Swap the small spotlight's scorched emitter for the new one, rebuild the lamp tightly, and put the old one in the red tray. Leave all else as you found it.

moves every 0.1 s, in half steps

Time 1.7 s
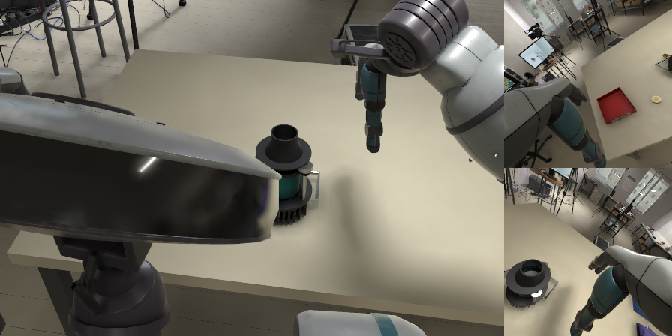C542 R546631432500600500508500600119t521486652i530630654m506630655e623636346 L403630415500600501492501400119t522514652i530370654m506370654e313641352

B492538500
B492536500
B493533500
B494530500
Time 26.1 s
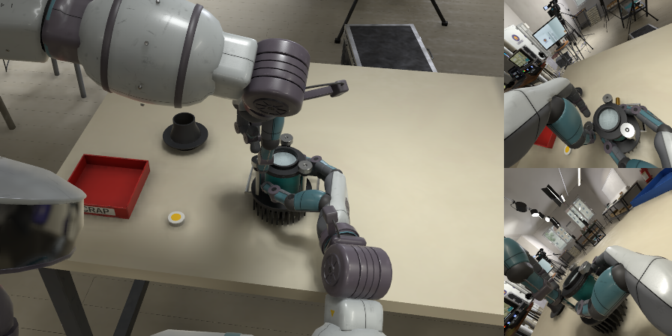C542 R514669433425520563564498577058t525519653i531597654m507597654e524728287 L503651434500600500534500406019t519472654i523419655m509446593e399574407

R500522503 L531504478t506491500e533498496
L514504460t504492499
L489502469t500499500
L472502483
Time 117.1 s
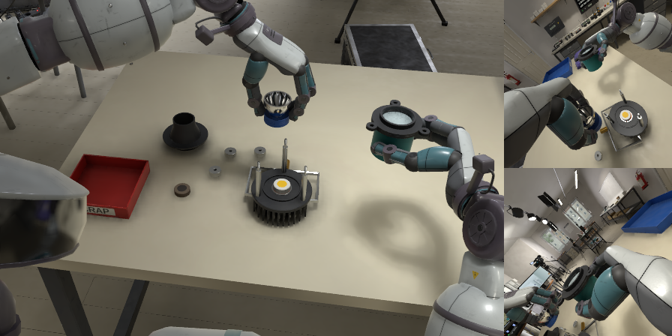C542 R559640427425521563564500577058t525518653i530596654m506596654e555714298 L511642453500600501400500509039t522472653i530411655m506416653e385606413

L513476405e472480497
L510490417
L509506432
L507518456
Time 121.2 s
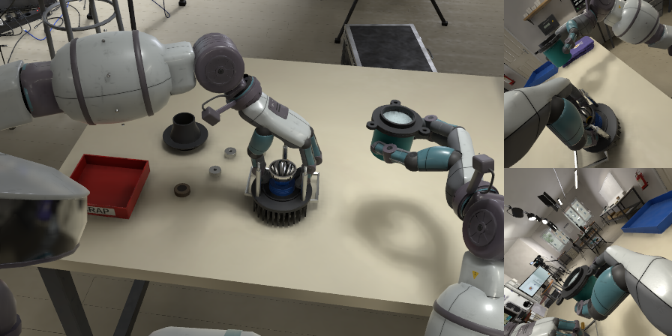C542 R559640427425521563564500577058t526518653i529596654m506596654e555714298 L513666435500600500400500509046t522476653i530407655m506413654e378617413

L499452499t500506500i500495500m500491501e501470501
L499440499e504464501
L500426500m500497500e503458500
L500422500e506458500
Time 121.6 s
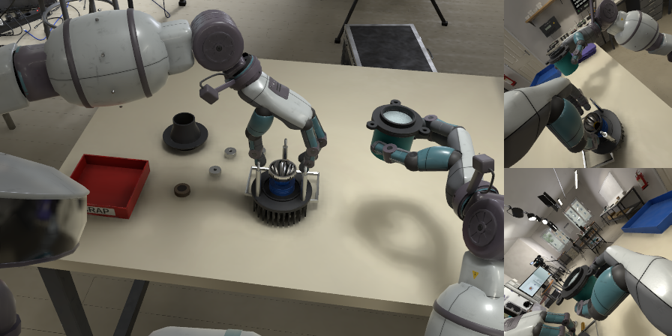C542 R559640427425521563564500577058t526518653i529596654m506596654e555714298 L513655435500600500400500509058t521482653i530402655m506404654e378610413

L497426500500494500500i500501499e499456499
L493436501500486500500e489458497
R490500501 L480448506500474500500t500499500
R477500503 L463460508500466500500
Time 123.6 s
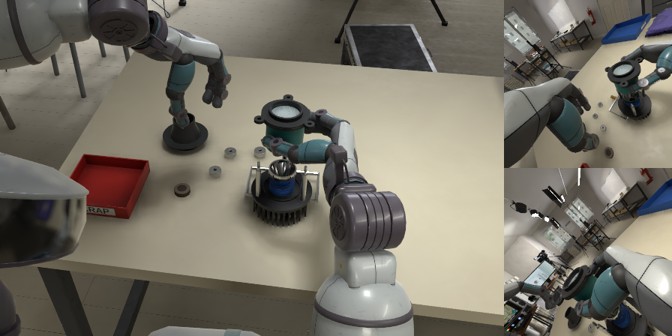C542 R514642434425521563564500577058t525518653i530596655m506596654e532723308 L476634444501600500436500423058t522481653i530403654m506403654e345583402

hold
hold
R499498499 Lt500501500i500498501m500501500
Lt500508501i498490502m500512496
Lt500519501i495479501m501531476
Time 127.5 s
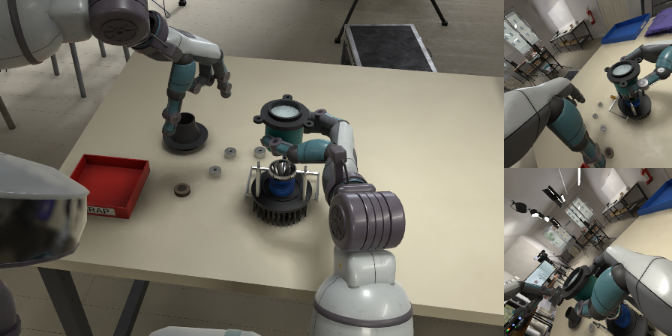C542 R514642434425521563564500577058t526518653i530596655m506596654e532723309 L476634444500600500436500423085t521514652i522371653m508446593e345583402

R500516500 L500506500t500495502i499507502
R500534500 L500514500t500491502i499510502
R500552500e480514457 L500520500t500488501i500512501
R500558500e476516453 L500518500t500489500i500511500
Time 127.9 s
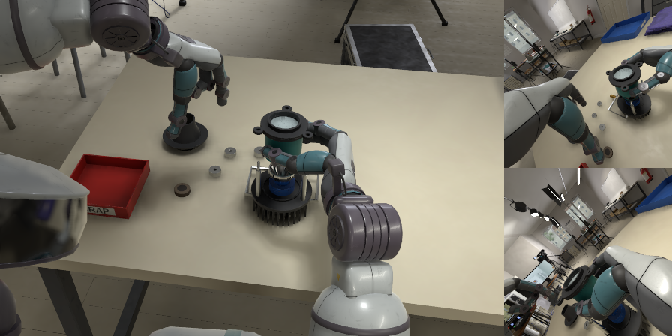C542 R514650434425521563564500577058t526518653i530596655m506596654e530724304 L476637444500600500436500423069t521504654i521384655m508446593e345585402

R500560500e476514453 L500518500i500510500
R503556500e482510456 L499516499i500510500
R501546499 Lt500498498i500510500
R500536500 L500504500t500494500i500511500
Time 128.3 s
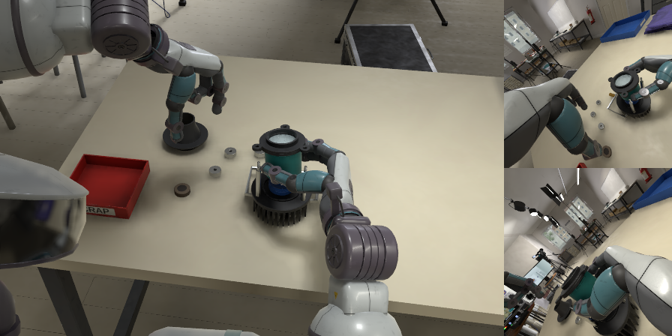C542 R514660433425522563564500577057t528518653i530596655m506596654e526726295 L476639444500600500436500423055t521497653i521397655m508446593e344586402

Lt500491500i500511500
R500506503 Lt500490500i501511500
R500500500 Lt500489500i501510500
Lt500489500i501505500
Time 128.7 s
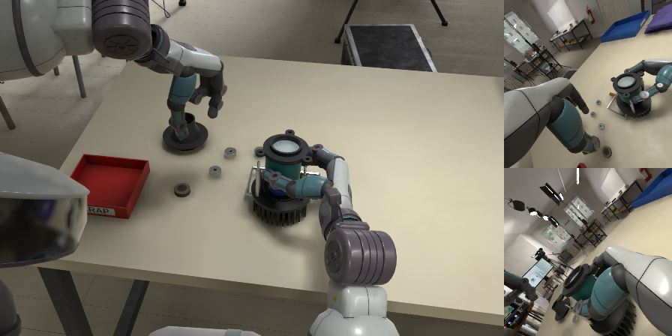C542 R514662434425521563564500577057t527518653i530596655m506596654e526727293 L476640444500600500436500423036t521484653i522410655m508446593e345586402

Lt500489500i500505500
Lt500490500i500503500
Lt500501500
Lt501497499i501506499m500500499
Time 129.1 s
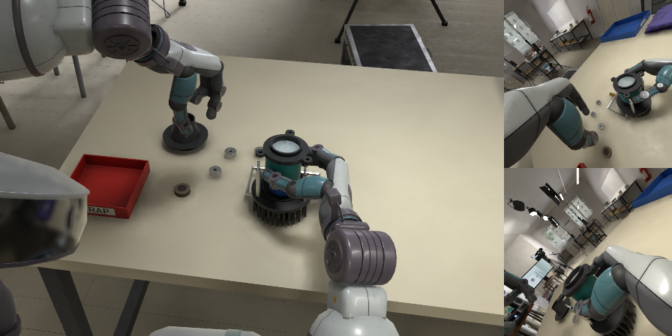C542 R514662434425521563564500577058t527518653i530596655m506596654e526727293 L476640444500600500436500423026t521477653i522413655m508446593e345586402

Lt500499500i500501500m500499500
R499502501503498500500 Lt500495500m500500501
R497504500504496499500 Lt499496500m500500501
R494506500504494499500 Lt500497500i500502500
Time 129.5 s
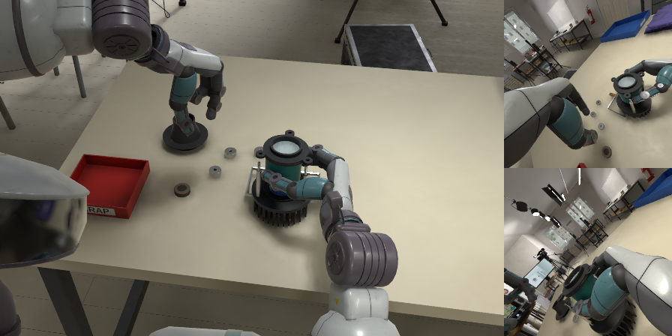C542 R514662433424520562563498578058t527518653i530596655m506596654e526727292 L476639444500600500436500423021t521472653i523414655m509446593e345586402

R494508500504492499500 Lt500494499i501507499m500500497
R494506500 Lt500499500i500499500m500499500
R497502500501496501500 Lm500500501
hold
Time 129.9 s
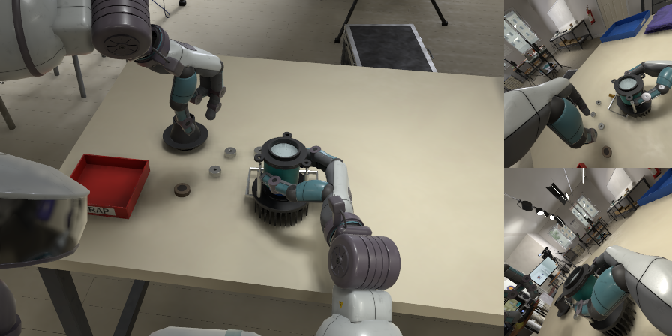C542 R514663433422519560560497580057t527518653i530596655m506596654e528726290 L476640444500600500436500423019t521470653i523415655m509446593e344586402

R499500501
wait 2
R499494501
R499488501
R499484501
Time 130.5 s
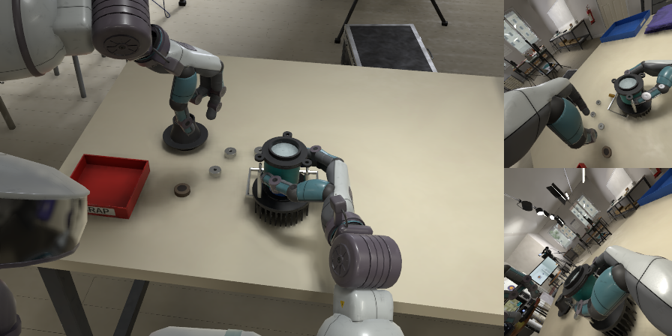C542 R514662433422519560560497580058t527518653i530596655m506596654e529726290 L476640444500600500436500423020t521470653i523414655m509446593e345586402

R499482501
R500476500t501542489
R500466500e506498525
R499454499e507496535
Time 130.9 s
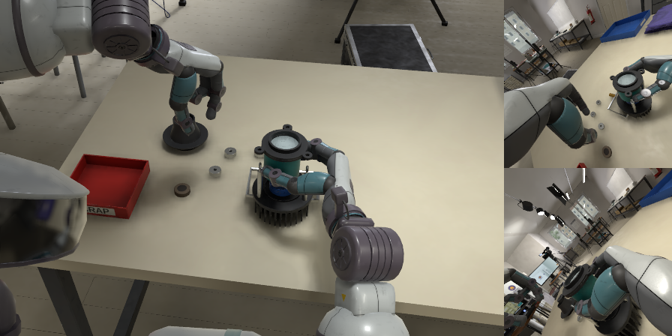C542 R514657433422519559560497580058t526518653i530596655m506596654e531725294 L476640444500600500436500423020t521470653i523414655m509446593e344586402

R499444499e513492541
R503436497e522486545
R511436494e528484543
R528452483e535484519
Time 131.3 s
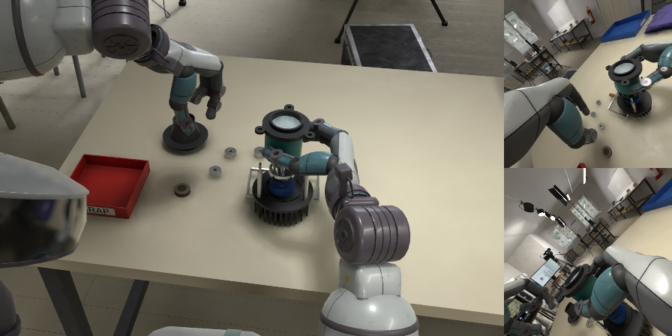C542 R514645433422519560560497580058t526518653i530596655m506596654e534723302 L476639444500600500436500423020t521470653i523414655m509446593e345586402

R548472472e541486490
R567488462e543488463
R578496454e544488451
R586500448e544486439
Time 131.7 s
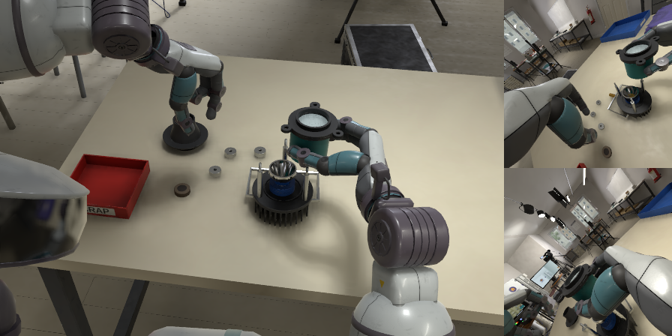C542 R526642425422519560560497580058t526518653i530596655m506596654e543720297 L476639444500600500436500423020t521470653i523414655m509446593e344586402

R592502445e541486437
R589508448e531486438
R579522455e516494439
R557546466e492504441
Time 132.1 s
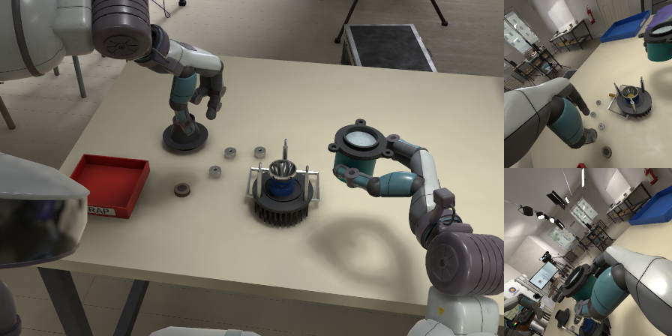C542 R544644415422519559560497580058t526518653i530596655m506596654e549718284 L476639444500600500436500423020t521470653i523414655m509446593e344586402

R538570479e471512445
R517588492e455518449
R506596497e449518455
R500592500e451518462
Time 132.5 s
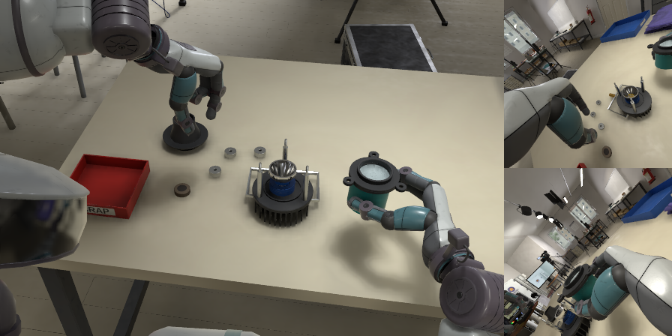C542 R549660412422519559560497580058t526518653i530596655m506596654e541721274 L476639444500600500436500423020t521470653i523414655m509446593e344586402

R500580500e459514470
R500566500e469510477
R500554500e476506482
R500542500e482504487
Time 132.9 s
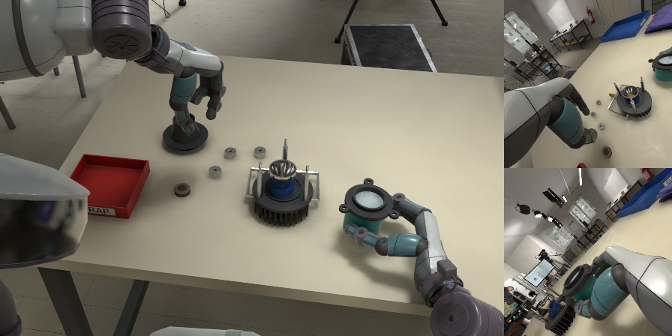C542 R549674412422519559560497580058t526518653i530596655m506596654e534723268 L476640444500600500436500423020t521470653i523414655m509446593e345586402

R500530500
hold
R500504500499500499500
Rt500542489
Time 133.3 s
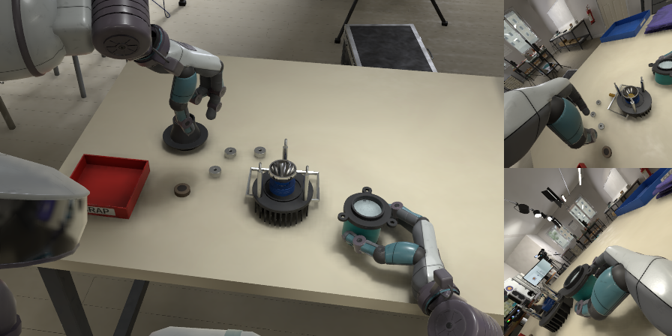C542 R549678412422519559560497580058t526518653i530596655m506596654e532724267 L476640444500600500436500423020t521470653i523414655m509446593e345586402

hold
hold
R500502500
R500506500
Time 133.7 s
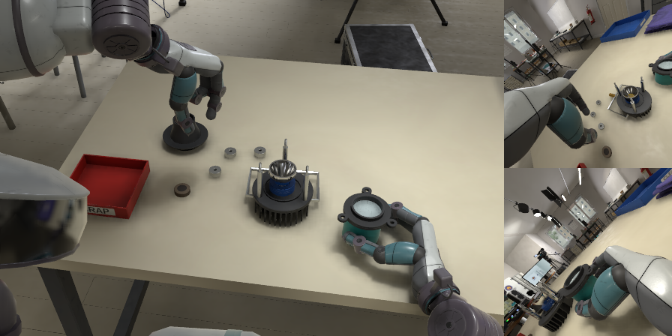C542 R549678412422520559560497580058t525518653i530596655m506596654e533724267 L476640444500600500436500423020t521470653i523414655m509446593e345586402

R500508500
R500510500
R500512500
R500500500501500501500
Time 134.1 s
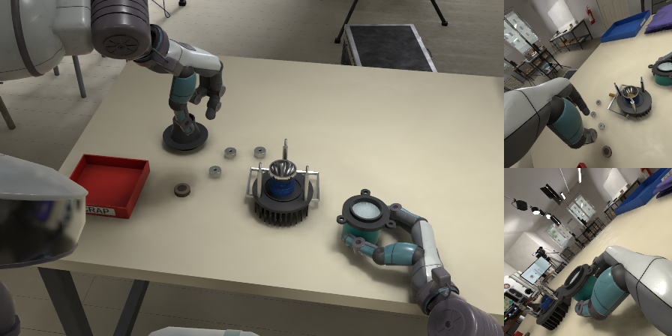C542 R549680412422522559560498580058t525518653i530596655m506596654e534723267 L476639444500600500436500423020t521470653i523414655m509446593e344586402

hold
hold
hold
R500498500
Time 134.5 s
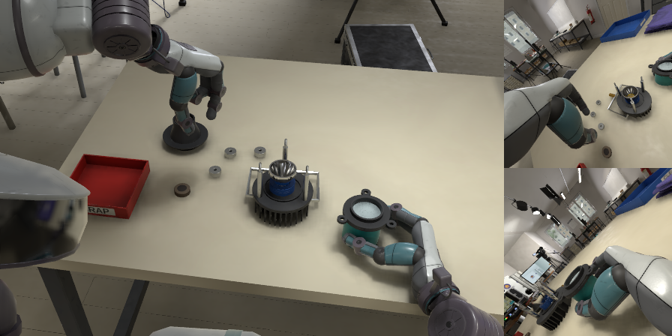C542 R549679412422521559560497580058t525518653i530596655m506596654e534723267 L476640444500600500436500423020t521470653i523414655m509446593e345586402

hold
R500500500504500501500t501532493i499480496m500488497
R500502500t500511499i500493499m500496499
R500504500t500499500i501500500m501500500
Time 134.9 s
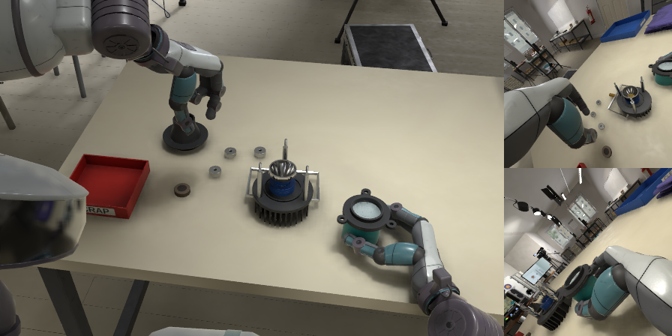C542 R549679412422521559560497580059t525517653i530596655m505597654e533723267 L476639444500600500436500423020t521470653i523414655m509446593e345586402

Ri500501500m501501500
Ri500501500m500501500
Rt501501500i500501500m500501500
Rt501498500i500503500m500503500
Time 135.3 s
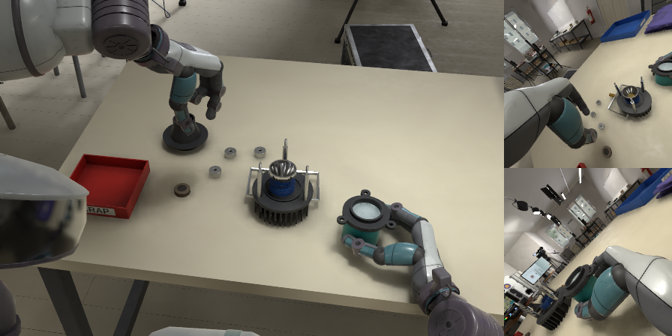C542 R549679412422521559560497580063t525515653i530598655m506599654e534723267 L476639444500600500436500423020t521470653i523414655m509446593e345586402

R500500500t500494500i500506500m500507500
R500498500t498492500i500509500m500509500
Rt497493500i500508500m500509500
Rt497497500m500505500
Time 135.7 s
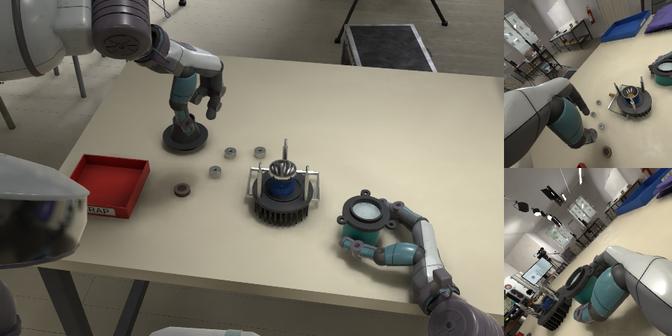C542 R549679412422520559560497580081t523507653i530608655m506609654e533723267 L476640444500600500436500423020t521470653i523414655m509446593e345586402

Ri499501500m500501500
Rt499501500m500499500
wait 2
R503500497500508503500t500503500i500498500m500497500
R504498493497514506500t500504500i500496500m500495500
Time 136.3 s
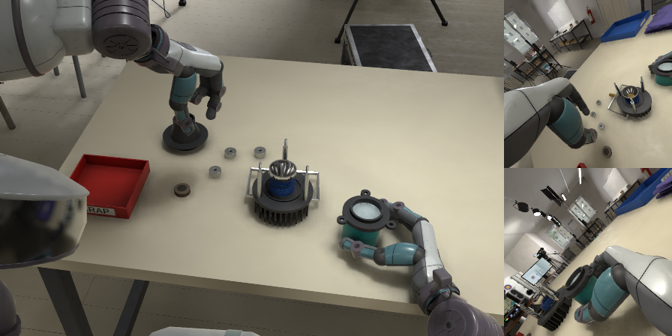C542 R550679412423520560561497579079t522508653i530608655m506608654e533724266 L476640444500600500436500423020t521470653i523414655m509446593e344586402

Rt500504500m500495500
Rt499504500i500496500m500495500
Rt499504500i500496500m500495500
Rt500504500i500496500m500495500
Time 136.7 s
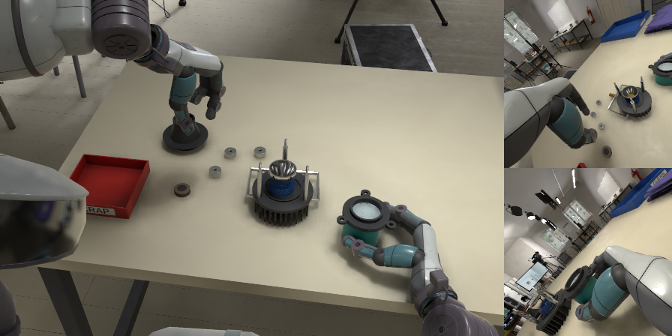C542 R550679411425519563564499576068t521513653i529603655m506601654e530724265 L476639444500600500436500423020t521470653i523414655m509446593e344586402

Rt500504500i500496500m500495500
Rt500504500i500495500m500495500
Rt500499500i500495500m500499500
Rt500498500i500499500
Rt501515499i500492499m500495499
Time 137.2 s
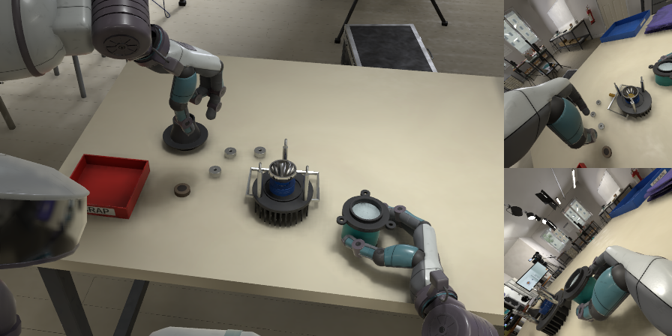C542 R550679411425519563564499576063t521514653i529597655m506598655e530724265 L476639444500600500436500423020t521470653i523414655m509446593e345586402

Rt502532495i500483497m500490498
Rt503543490i500475495m500486497
Ri500475494m500486496
Rt504542489i500472494m501483496
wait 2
R501486499
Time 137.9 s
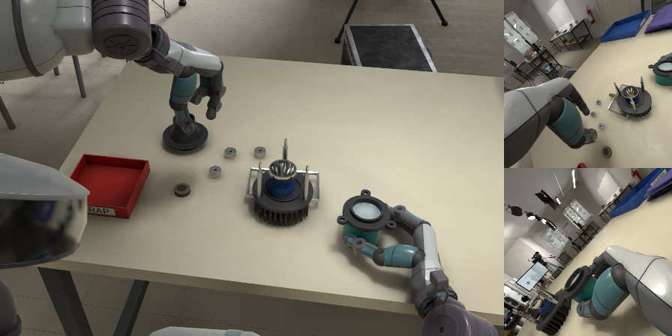C542 R550679411425519563564499576058t521518653i530596655m506597654e530724265 L476640444500600500436500423020t521470653i523414655m509446593e345586402

R501470499
R501450499
R500436497e524496524
R500422497
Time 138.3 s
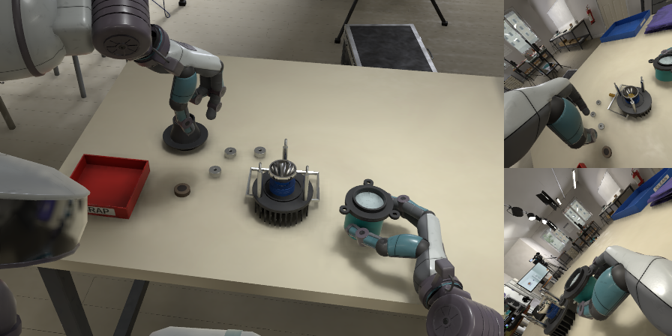C542 R550670411425519563564499576058t521518653i530596655m506597654e534723268 L476640444500600500436500423020t521470653i523414655m509446593e345586402

R501412499
R499408499e549484538
R499408499e548484545
R489416506e542484548
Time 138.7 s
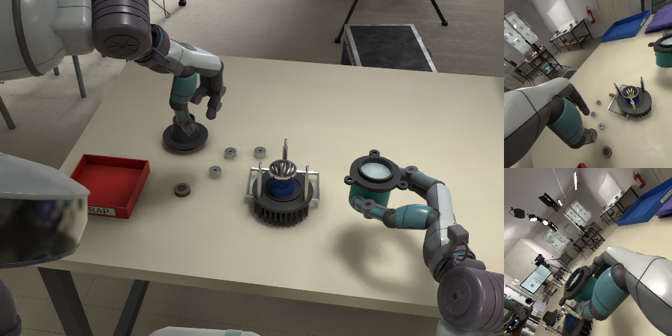C542 R550652411425519563565499576058t521518653i530596655m506597654e543720276 L476639444500600500436500423020t521470653i523414655m509446593e345586402

R474428514e535486550
R453452527e515494552
R435474536e494504554
R425488544e477510554
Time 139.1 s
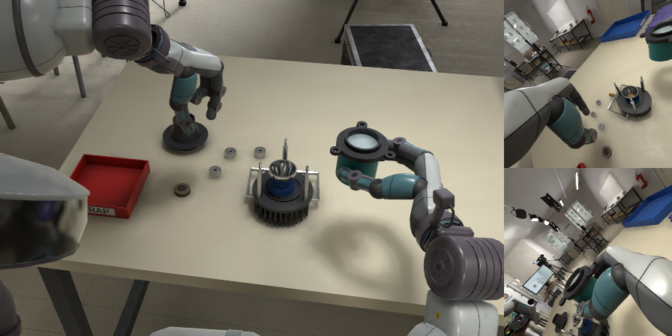C542 R542642416425519563565499576058t521518653i530596655m506597654e547719286 L476640444500600500436500423020t521470653i523414655m509446593e345586402

R421494545e469512554
R421496545e464514555
R422498544e463512554
R428498541e463510551
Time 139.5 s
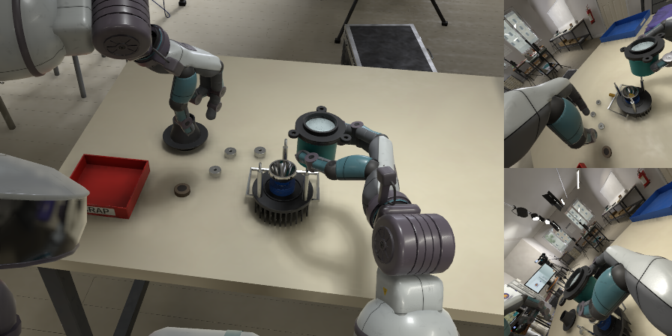C542 R526641425425519564565499576058t521518653i530596655m506597654e541721297 L476640444500600500436500423020t521470653i523414655m509446593e345586402

R436498535e466508542
R453498527e472506534
R467498518e479504524
R484500510
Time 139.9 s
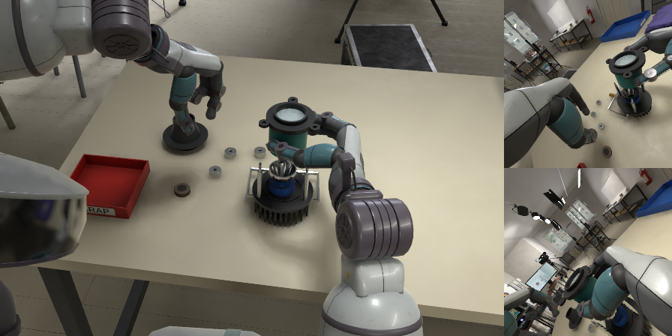C542 R516641431425519564565499576058t521518653i530596655m506597654e535723305 L476640444500600500436500423020t521470653i523414655m509446593e345586402

R493500504
hold
hold
hold
R500516503500496500500
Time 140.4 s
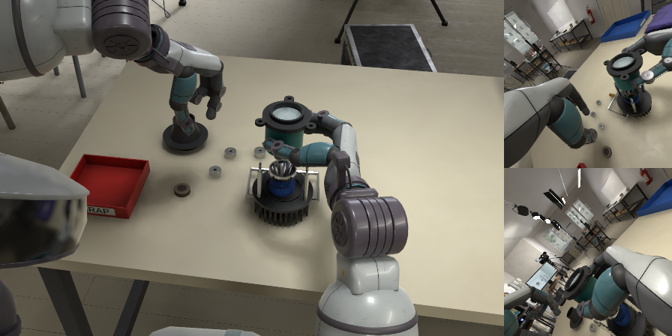C542 R515641431425519563564499576058t521518653i530596655m506597654e534723305 L476640444500600500436500423020t521470653i523414655m509446593e345586402

R501534507500494500500
R501552507500494500500
R501558504e487510456
R499562501500498500500e480512455
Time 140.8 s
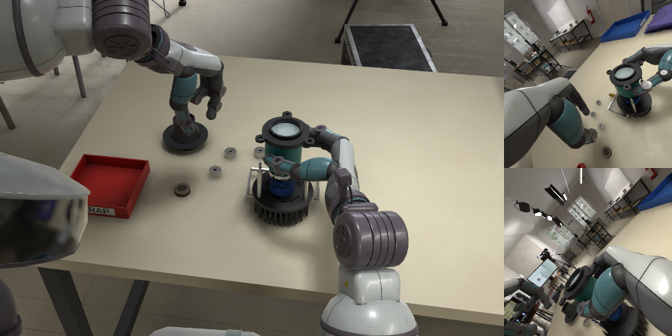C542 R515652433423519561562499579058t521518653i530596655m506597654e534724299 L476640444500600500436500423020t521470653i523414655m509446593e345586402

R499558501e479512459
R500546500e485508467
R501538501
R500518500
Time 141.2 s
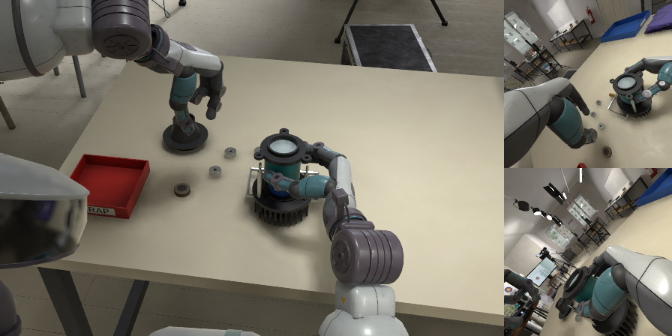C542 R515661433423519560561499579058t522518653i530596655m506597654e531726292 L476640444500600500436500423020t521470653i523414655m509446593e344586402

hold
hold
hold
hold
R503504500500502500500
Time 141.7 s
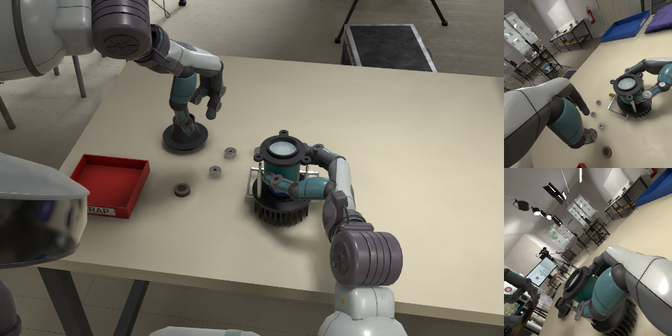C542 R515661433423519560561499579058t522518653i530596655m506597655e530726291 L476640444500600500436500423020t521470653i523414655m509446593e344586402

R506506497
R504506496500502500500
hold
hold
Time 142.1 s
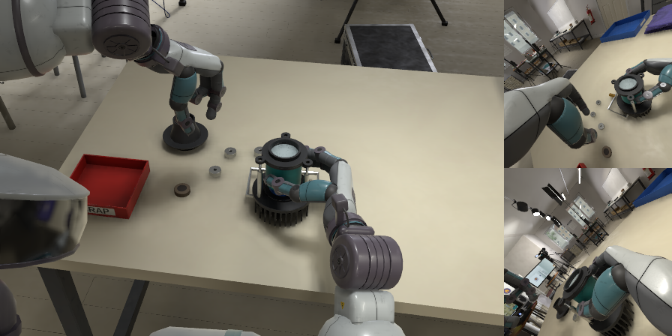C542 R515662432423519561562499578058t522518653i530596655m506597655e530726290 L476639444500600500436500423020t521470653i523414655m509446593e345586402

hold
R500506500 L504514510500506500500
R500512500 L511528523500512500500
R500518500 L517546537500518500500
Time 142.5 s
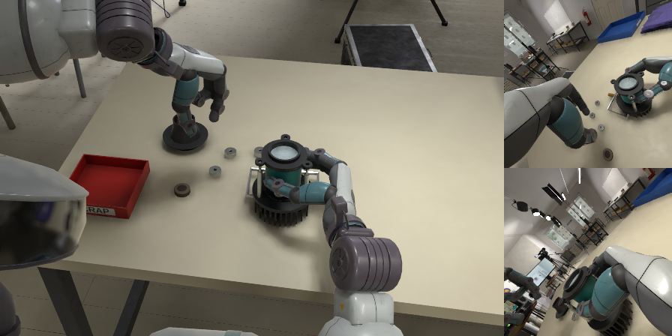C542 R515663432424520561562499578058t522518653i530596655m506597655e530726289 L477643447500600500432500427020t521470653i523414655m509446593e345589403

R501518501 L518556547500522500500
R500518500 L522570557500528500500e525548517
R500516500 L527578564501532499500e532554519
R500516500500502500500 L529582567501534499500e540562520
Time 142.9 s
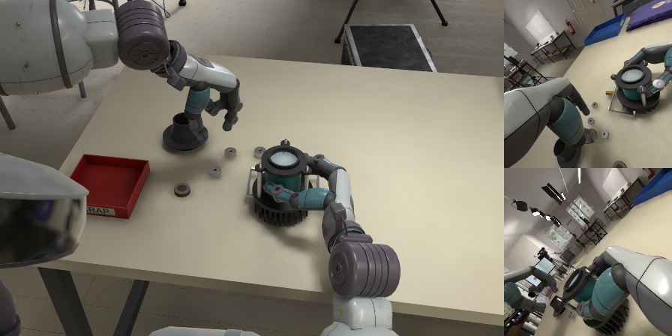C542 R515667432424520561562499578058t522518653i530596655m506597655e529726286 L482657458500600500419500442020t521470653i523414655m509446593e351598407

R501514501 L529580564501532499500e545570520
R500508500 L525570557501528499500e540560514
L521558547501524499500e535550510
L514544537501518499500e531538509
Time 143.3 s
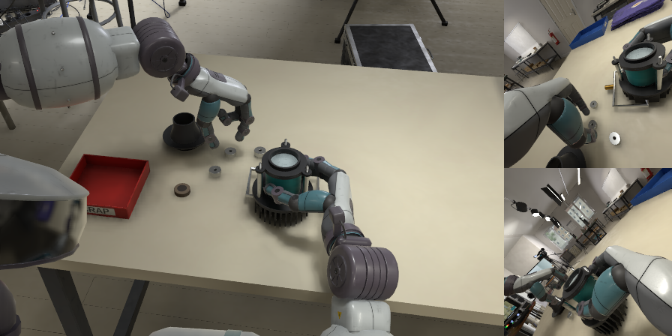C542 R515668432424519562563499578058t523518653i530596655m507597655e528727285 L487671469500600500409500459020t521470653i523414655m509446593e360610410

L513532527501512499500
L507516516501506499500
L503506506
L500500500500500500500
hold
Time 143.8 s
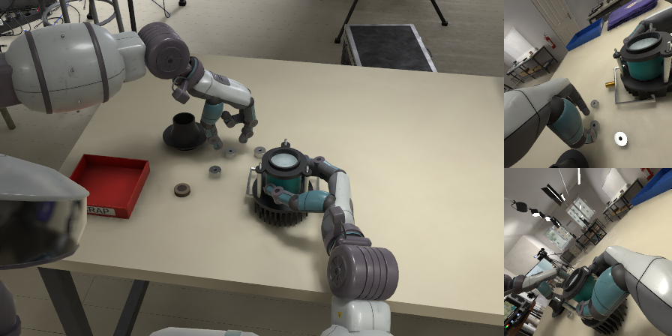C542 R515668432424519562563498578058t523518653i530596655m507597655e528727285 L488674472500600500407500462020t521470653i523414655m509446593e363614411

hold
R500508500
R500512500
R500514500
hold
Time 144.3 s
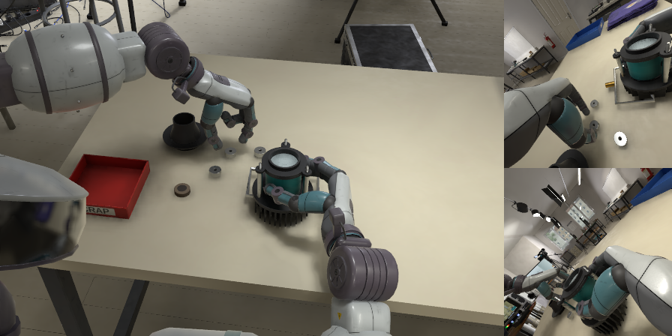C542 R515668432424519562563498578058t524518653i531597655m507597655e528727285 L488674472500600500407500462020t521470653i523414655m509446593e363614411

hold
R499514501 L501516501
R499518501 L500530500t500499500i500502500
L500536500t500495500i500505500
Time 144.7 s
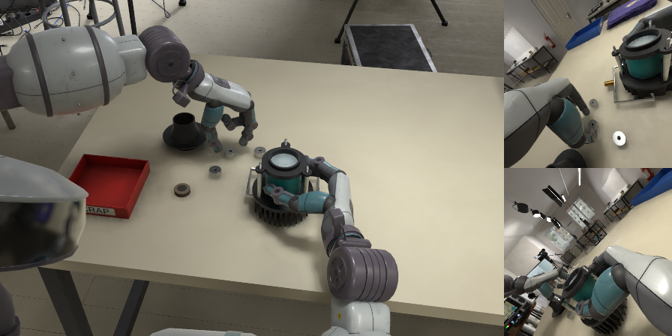C542 R515668432424519562563498577058t524518653i531597655m507597655e528727285 L488676471500600500407500462020t521470653i523414655m509446593e363616411

R500520503 L500526503t500492500i501508500
L501516501t500489500i501510500
L501508501t500491500i501505500
R499520501496500501500 Lt500501500i500501500
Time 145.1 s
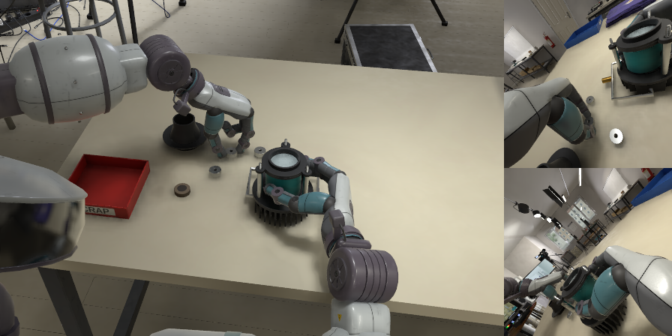C542 R515668432424518562563497578058t525518653i531597655m507597655e528727284 L488680471500600500407501462007t521462654i523422656m509446593e363618411

Lt500499499i500505498m500500499
Lt500496498i501509497m500501496
R500518503 Lt501492497i502509497
Li501507498m500500496
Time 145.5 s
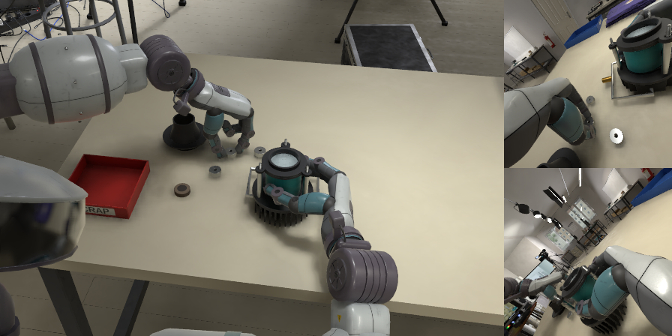C542 R515668432424518563563497578058t525518653i531597655m508597655e528727284 L488680471500600500407500462007t521463653i524424654m509447590e363618411

Lt501491498i501508498m500500496
Lm500500496
Lm500500496
R500520503
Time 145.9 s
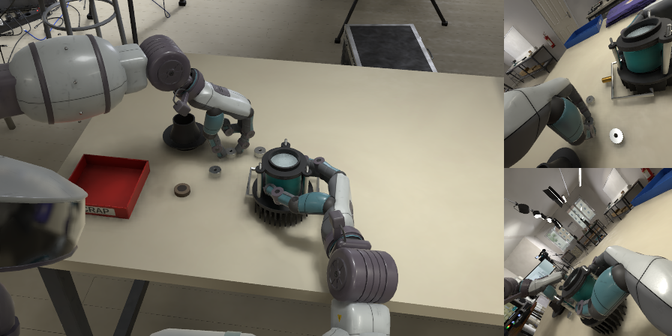C542 R515668432424518562563497578058t525518653i531597655m508597655e528727284 L488680471500600500407501462007t522462653i524423654m509446585e363618411

L501504504m500500496
hold
L501504504m500500497
Lm500499498
